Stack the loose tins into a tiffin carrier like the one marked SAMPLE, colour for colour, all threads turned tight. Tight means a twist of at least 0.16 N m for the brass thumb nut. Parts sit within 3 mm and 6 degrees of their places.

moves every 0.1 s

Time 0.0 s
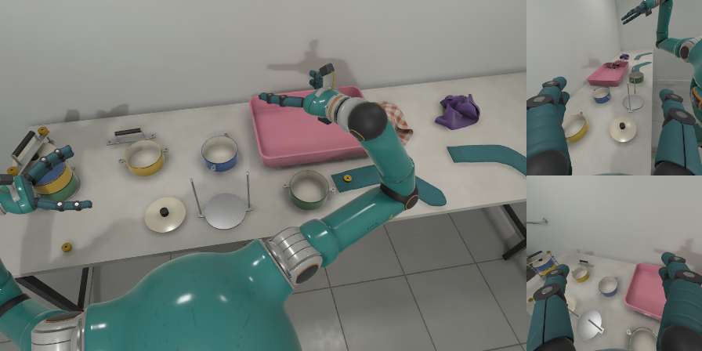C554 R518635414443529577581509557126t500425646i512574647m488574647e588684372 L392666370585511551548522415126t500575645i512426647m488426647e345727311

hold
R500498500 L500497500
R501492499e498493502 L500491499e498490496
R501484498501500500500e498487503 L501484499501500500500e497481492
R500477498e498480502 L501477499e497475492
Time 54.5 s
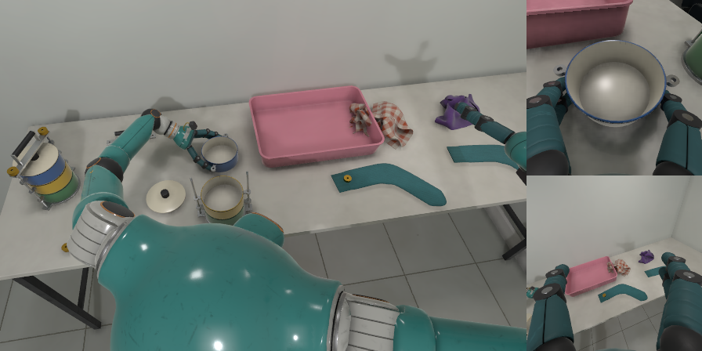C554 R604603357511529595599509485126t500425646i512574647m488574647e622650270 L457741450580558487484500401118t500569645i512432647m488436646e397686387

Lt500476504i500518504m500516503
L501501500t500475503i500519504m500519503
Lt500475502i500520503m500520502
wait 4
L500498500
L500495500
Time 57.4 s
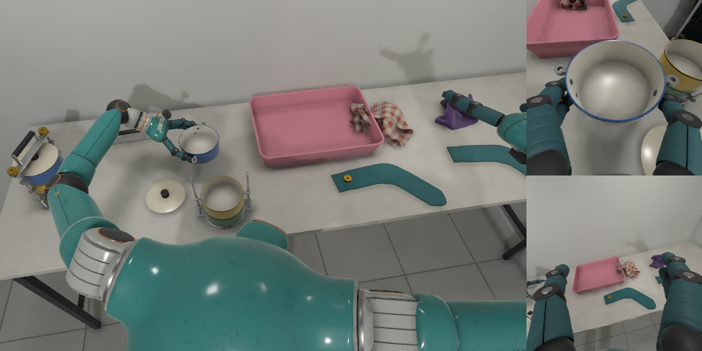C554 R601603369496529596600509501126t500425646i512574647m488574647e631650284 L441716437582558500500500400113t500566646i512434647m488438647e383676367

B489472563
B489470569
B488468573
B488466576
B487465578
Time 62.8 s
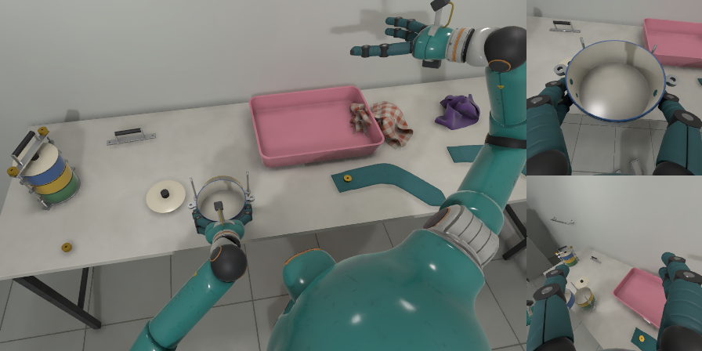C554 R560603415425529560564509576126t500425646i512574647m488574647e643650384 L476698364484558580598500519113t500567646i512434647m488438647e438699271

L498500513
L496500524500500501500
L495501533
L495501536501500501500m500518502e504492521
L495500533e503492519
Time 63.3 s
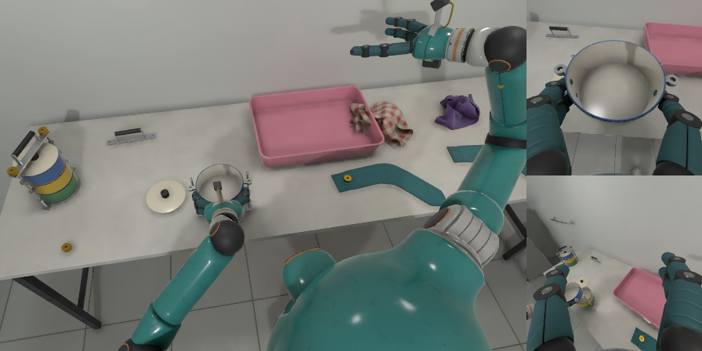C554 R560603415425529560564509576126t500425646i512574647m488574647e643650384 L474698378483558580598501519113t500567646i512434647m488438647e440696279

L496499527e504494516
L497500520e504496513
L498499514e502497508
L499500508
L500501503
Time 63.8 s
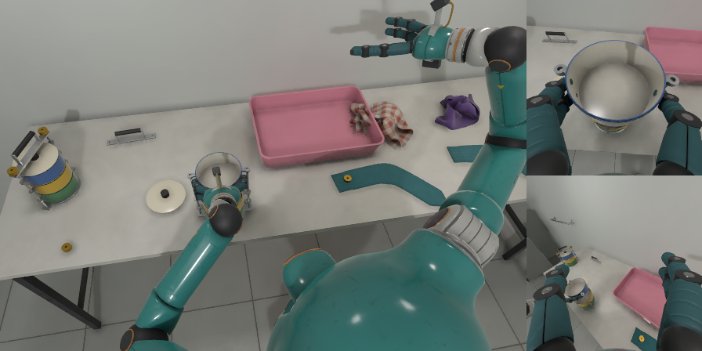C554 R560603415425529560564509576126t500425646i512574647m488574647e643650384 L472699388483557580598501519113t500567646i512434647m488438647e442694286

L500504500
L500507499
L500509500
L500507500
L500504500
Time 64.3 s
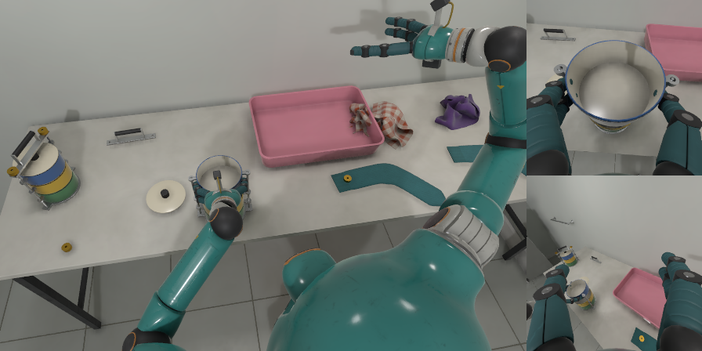C554 R560603415425529560564509576126t500425646i512574647m488574647e643650384 L472702388483557580598501519113t500567646i512434647m488438647e442696284

L500502500
hold
hold
L500506500
L500513500
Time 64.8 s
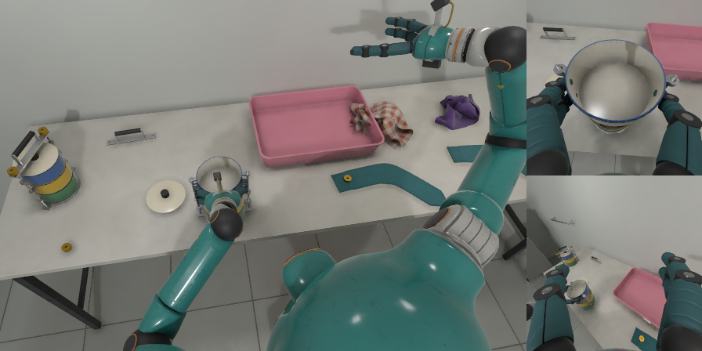C554 R560603415425529560564509576126t500425646i512574647m488574647e643650384 L472705388483557580598501519113t500567646i512434647m488438647e443697284

L500520500e502507493
L500523500e502507492
L500520500
L500513500
L500507500
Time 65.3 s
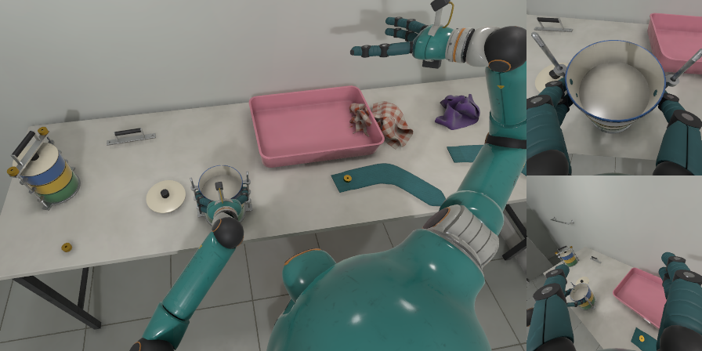C554 R560603415425529560564509576126t500425646i512574647m488574647e643650384 L472714388483557580598501520113t500567646i512434647m488438647e444701280

L500505500
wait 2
Lt500481503i500515503m500513502
Lt500494501i500505501m500504501
Lt500501500i500499500m500499500
Lt500502500i500498500m500498500
Lt500503500i500497500m500497500
Lt500504500i500496500m500496500
Lt500506500i500496500m500492500
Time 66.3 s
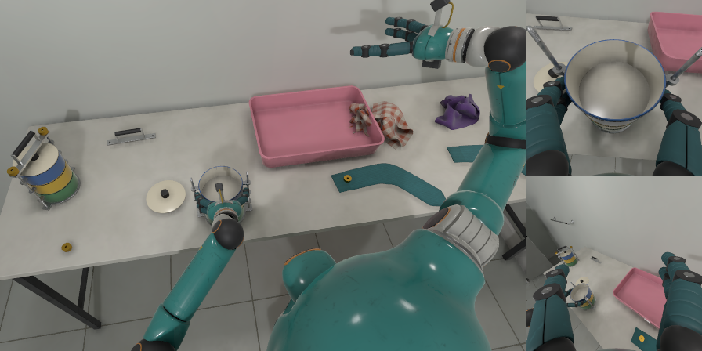C554 R560603415425529560564509576126t500425646i512574647m488574647e643650384 L472715388483557580598501519124t500572645i512429647m488432647e445701280

Li500497500m500493500
hold
Li500499500
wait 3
L500499498
L501499494
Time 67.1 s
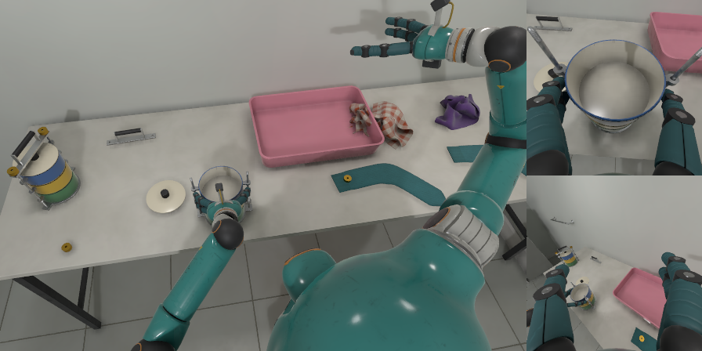C554 R560603415425529560564509576126t500425646i512574647m488574647e643650384 L472715388483557580598501519126t500576645i512426647m488426647e445701280

L502497487
L502492481t500495500i500504500m500504500
L502483478t500488500i500512500m500512500e492496491
L503473480t500488500i500512500m500511500e490491498
L502462488t500490500i500511500m500510500e491486509
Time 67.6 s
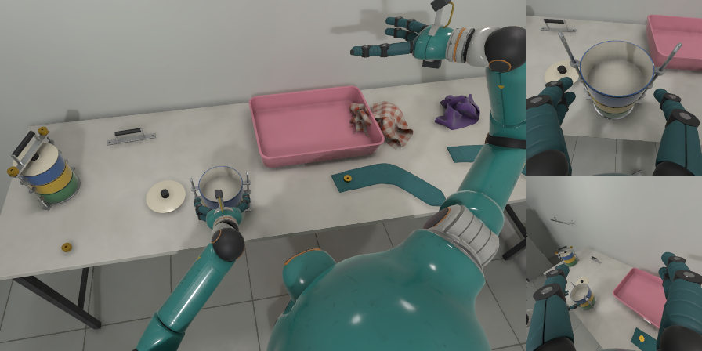C554 R560603414425529560564509576126t500425646i512574647m488574647e643650384 L473707378483557581598501519111t500565646i512436647m488437647e441700275

L502454495t500493500i500511500m500510500e492481518
L501449499t500494500i500511500m500511500e492476524
L499449500t500495500i500511500m500511500e493474525
L494456502499501501500t500494500i500511500m500511500e492475520
L486463505t500493500i500511500m500511500e490476513
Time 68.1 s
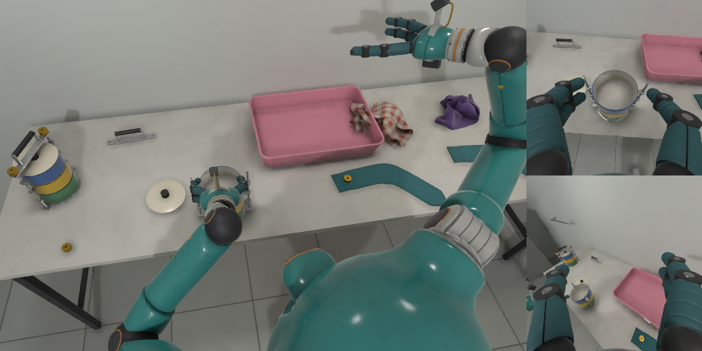C554 R560603415425529560564509576126t500425646i512574647m488574647e643650384 L472681378484557580598502519086t500555646i512452647m488452647e437688286

L473476510499502502500t500492500i500511500m500511500
L462487514499504504500t500491500i500512500m500511500
L455494517499504504500t500491500i500512500m500512500
L451498518499504504500t500491500i500505500m500505500
L450499518499504504500t500491500i500505500m500506500e487487487
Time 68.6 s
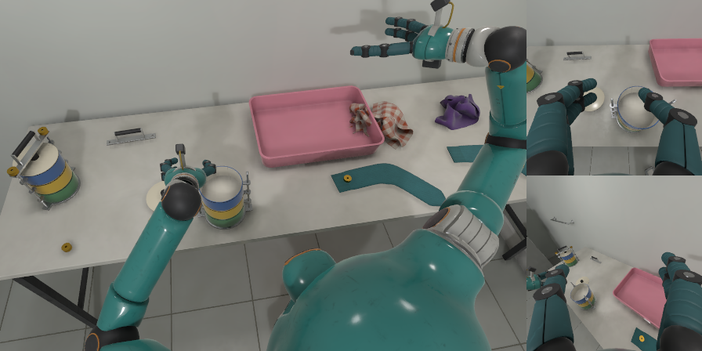C554 R560603414425529560564509576126t500425646i512574647m488574647e643650384 L452675386485558580599508512057t500542646i512468647m488468647e430680283

L451500518499504504500t500489499e489486491
L452501518499505504500t500498499i500504499m500504499e492487495
L455504517500504504500t500492498i500509498m500509498e495490498
L463512513500503504500t500498500i500501500m500501500
L474524509t500492499i500504499m500504499
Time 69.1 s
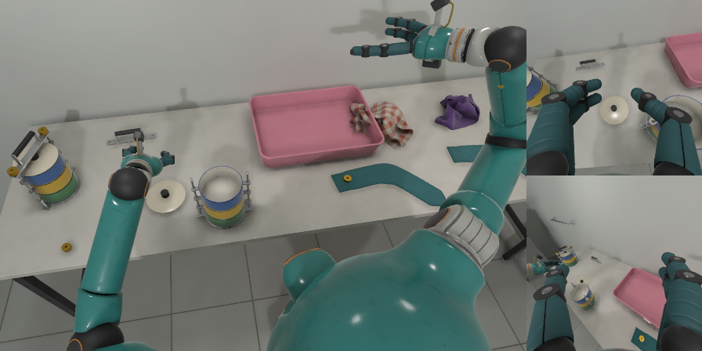C554 R560603415425529560564509576126t500425646i512574647m488574647e643650384 L429676394487559580599514505041t500533645i512475646m488474646e426673281

L486537505500501501500t500498501i500496501m500496501
L495547503
L499551501
L499552500
L500553500e510522492
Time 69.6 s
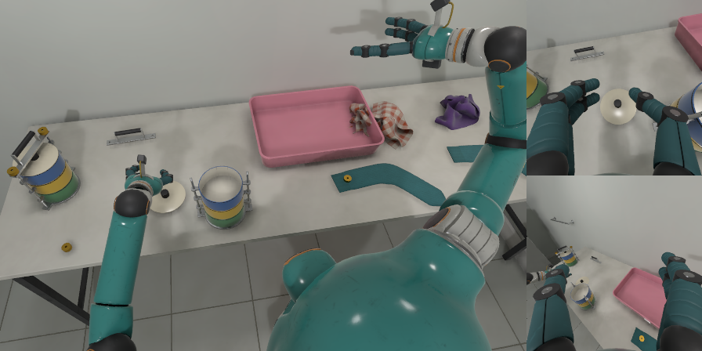C554 R560603415425529560564509576126t500425646i512574647m488574647e643650384 L424699396488559580599516503041t500530646i512472647m488471647e431685277

L500552500
L500548501
L500543500
L499529500
L499518500
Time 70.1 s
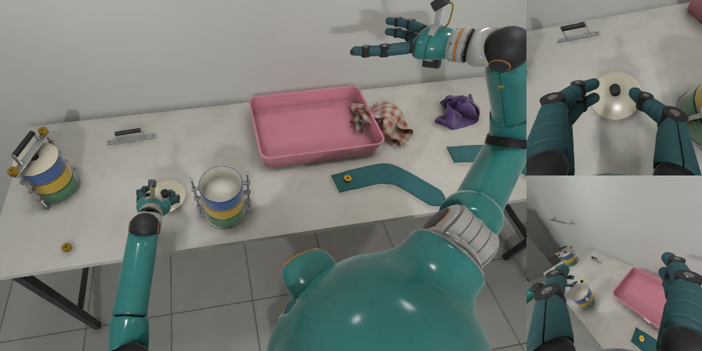C554 R560603415425529560564509576126t500425646i512574647m488574647e643650384 L424726396488559580599516503041t500530646i512471647m488471647e436694275

L500508500
L501504500
hold
hold
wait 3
L499503502
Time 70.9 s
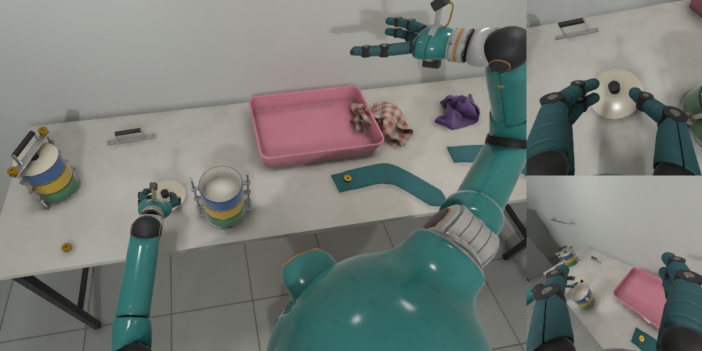C554 R560603415425529560564509576126t500425646i512574647m488574647e643650384 L424728396488559580599516503041t500530646i512471647m488471647e437695275

L498507505
L498513510
L498518513t500497500i500503500m500503500
L498518514t500496499i500503499m500504499
L497516513t500497500i500503500m500503500
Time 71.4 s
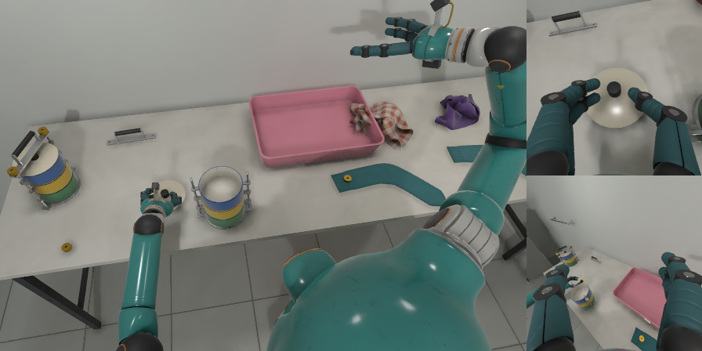C554 R560603415425529560564509576126t500425646i512574647m488574647e643650384 L423736401488559580599516503037t500528645i512473647m488473647e440695281

L497512512t500496499i500503499m500504499
L499509510t500501500i500499500m500501500
L499506506t500501500i500500501
L499503504m500499500
hold
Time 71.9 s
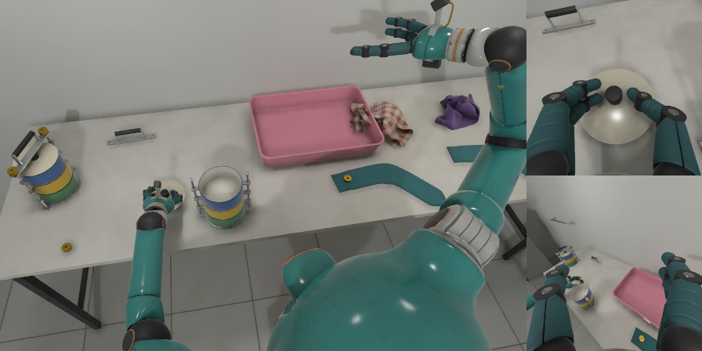C554 R560603415425529560564509576126t500425646i512574647m488574647e643650384 L422740406488559580599516503035t500527645i512474647m488475646e443694287

Li500501499
L500501500t500497500i500505499m500504500
Lt500496500i500506499
Lt500496500i500505500m500504500
Lt500496500i500504500m500504500
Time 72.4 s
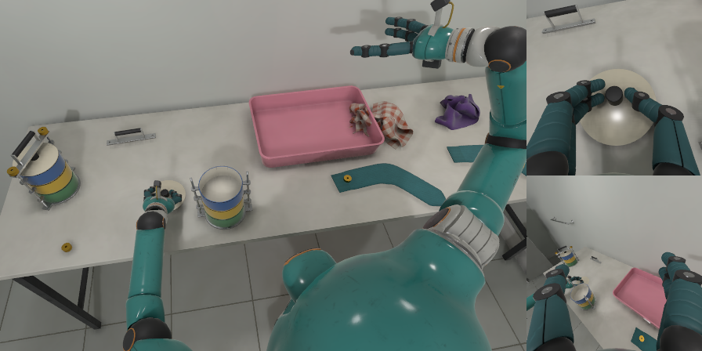C554 R560603415425529560564509576126t500425646i512574647m488574647e643650384 L422740406488559580599516503026t500523645i512480646m488479646e443694287

Lt500496500i500504500m500504500
Lt500496500i500504500m500504500
Lt500496500i500504500m500504500
Lt500501500i500504500m500499500
Li500504500
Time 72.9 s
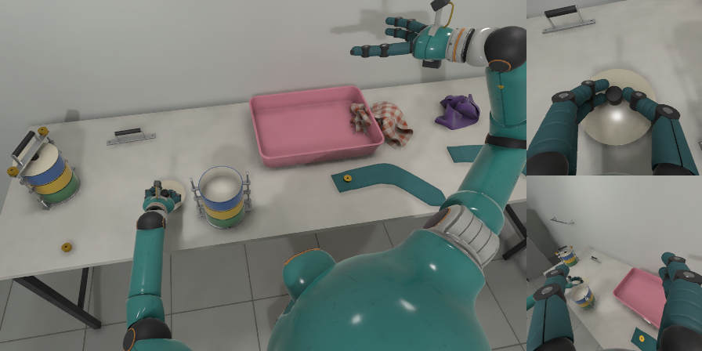C554 R560603415425529560564509576126t500425646i512574647m488574647e643650384 L422740406488559580599516503020t500520645i512485646m488481647e443694287

Li500504500
Li500504500
Li500504500
Li500505500
Li500505500
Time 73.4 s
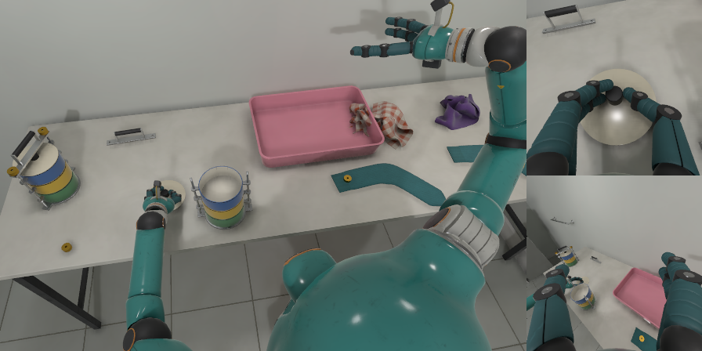C554 R560603415425529560564509576126t500425646i512574647m488574647e643650384 L422740406488559580599516503018t500521645i512491646m488480646e443694287

Li500505500
Lt500498499i500501499m500502499
Lt500492498i500504498m500506499
Lt500496500i500502500m500504500
Lt500501500i500499500m500499500
Lt500497499i500501500m500504499
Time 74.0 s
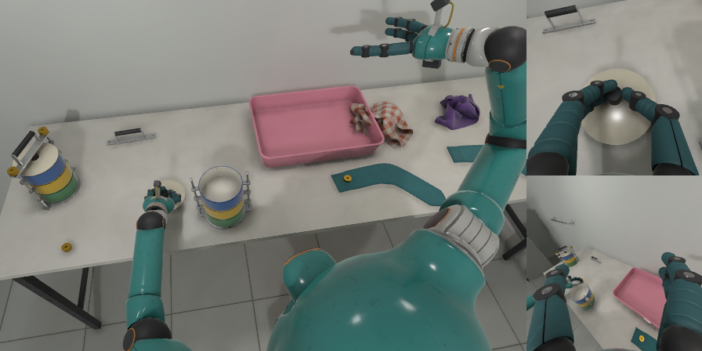C554 R560603415425529560564509576126t500425646i512574647m488574647e643650384 L422740406488559580599516503013t500519645i512496646m488481647e443694287

Lt500491496i500505497m500508497
hold
Lt500491497i500505498m500509497
Lt500492498
Lt500493498m500510497
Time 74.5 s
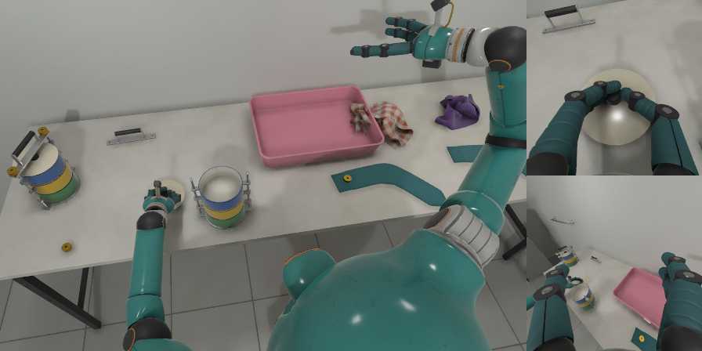C554 R560603415425529560564509576126t500425646i512574647m488574647e643650384 L422740406488559580599516503009t500517644i512501643m488481646e443694287

Li500501500
Lt500492497i500501500
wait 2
L500497500
L500492500
L500481500e492494497
L500470500i500501500m500512496e489491496
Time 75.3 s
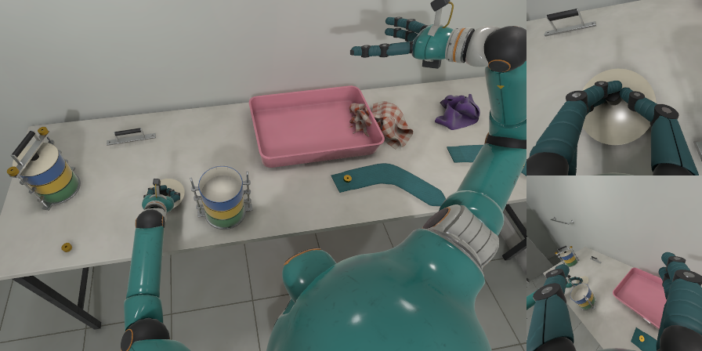C554 R560603415425529560564509576126t500425646i512574647m488574647e643650384 L422736406488559580599516503008t500516644i512502643m488481647e441693286

L501459500e488488496
L501451500t500491497i500502499m500513496e487485498
L501447499e487482499
L501447499e487480501
L501445500t500491497m500514495e488478504
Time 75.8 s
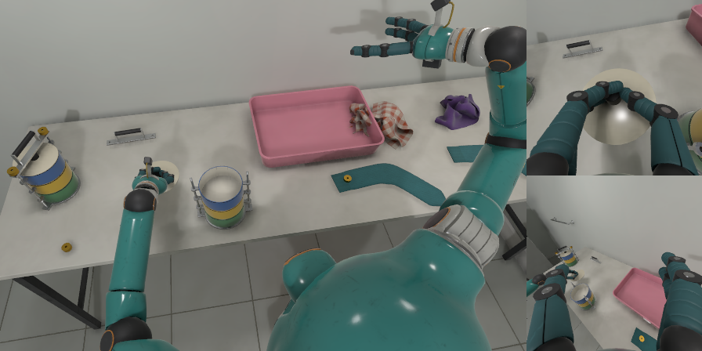C554 R560603415425529560564509576126t500425646i512574647m488574647e643650384 L422710406488559580599516503006t500516644i512504642m488481647e434685286

L501446500e489476505
L500445500
L501445499
L505451496500501500500
L510457493500502500500
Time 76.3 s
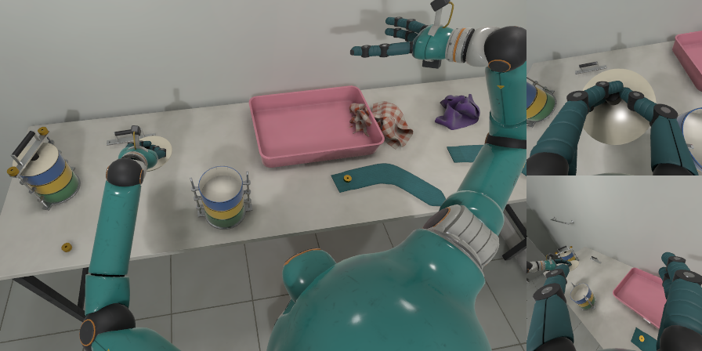C554 R560603415425529560564509576126t500425646i512574647m488574647e643650384 L423681406488559580599516503006t500516645i512504642m488481647e430672289

L520470486500504500500
L530483479500506500500
L538494472500507500500e492505482
L542499469500508500500e493507480
L543503469499508500500e495509482
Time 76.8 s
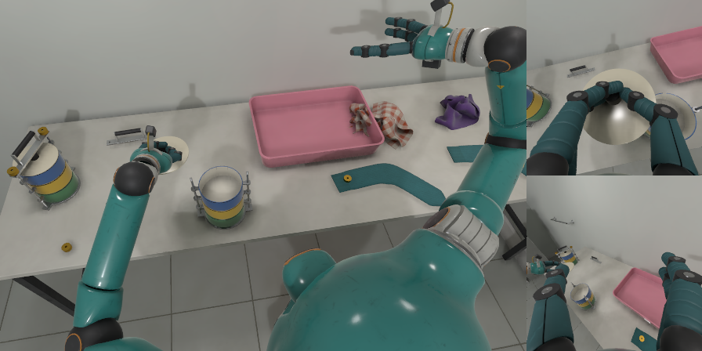C554 R560603415425529560564509576126t500425646i512574647m488574647e643650384 L439672393497558581598516492006t500516645i512504642m488481647e426672282

L543505470499508500500e497510484
L541514471500508500500
L538521473500508500500
L536529475499507500500
L534533476499507500500
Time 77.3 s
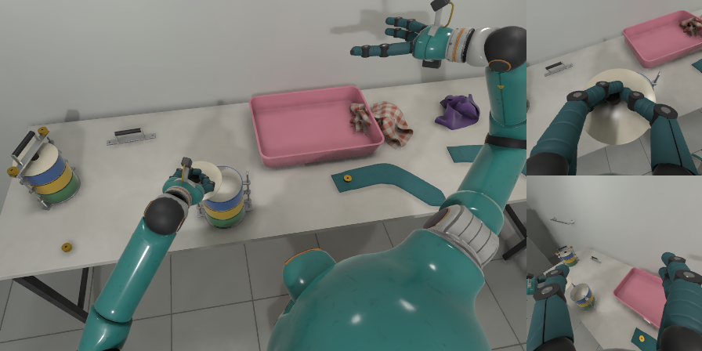C554 R560603415425529560564509576126t500425646i512574647m488574647e643650384 L461680378508559581596517479006t500516645i512504642m488481647e426680273

L531534478500506500500
L527530481500505500500
L520522486500504499500
L512513492500503499500
L506506496
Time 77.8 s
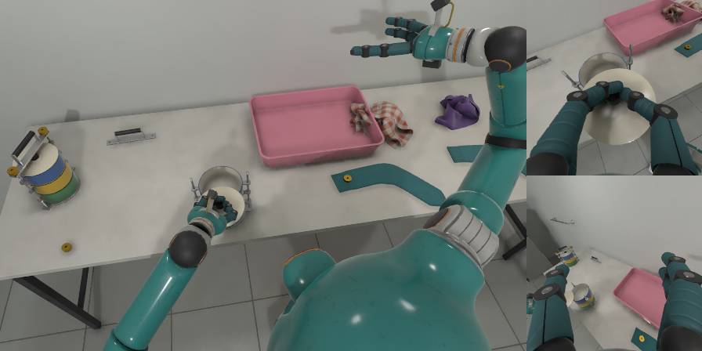C554 R560603414425529560564509576126t500425646i512574647m488574647e643650384 L474694369515559580594516471006t500516645i512504642m488481647e430691265

L503502498i500501500m500515495
L501501499
hold
hold
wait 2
L499500506500500501500
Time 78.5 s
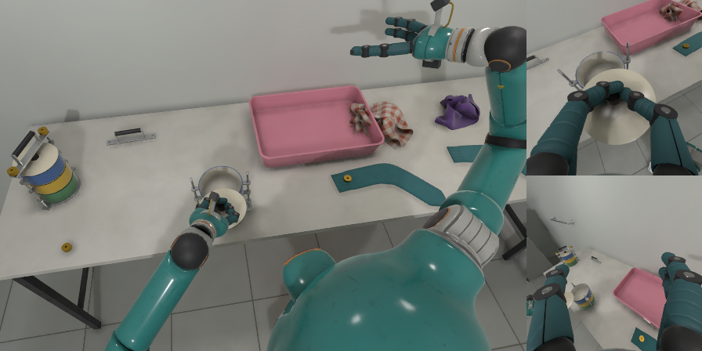C554 R560603415425529560564509576126t500425646i512574647m488574647e643650384 L475695368515559580594516470006t500516645i512504643m488481647e430691264

L498501514501500501500e500497509
L497503525501500501500
L495504533502500502500
L495505537502500502500
L495504537502500502500
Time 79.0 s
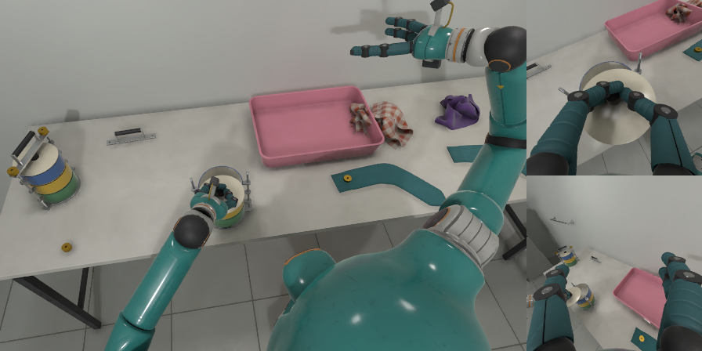C554 R560603415425529560564509576126t500425646i512574647m488574647e643650384 L473697382514557581594519470006t500516645i512504643m488481647e432690274

L496505531
L497507522501500501500
L498508513
L499508506i500501500m500516494
L500507501
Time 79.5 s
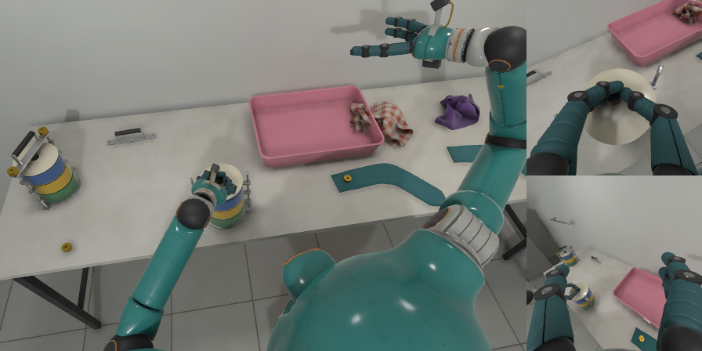C554 R560603415425529560564509576126t500425646i512574647m488574647e643650384 L472700393513556582593521470006t500516645i512504643m488481647e436691281

L500507500
L500505500
hold
L499502499
hold
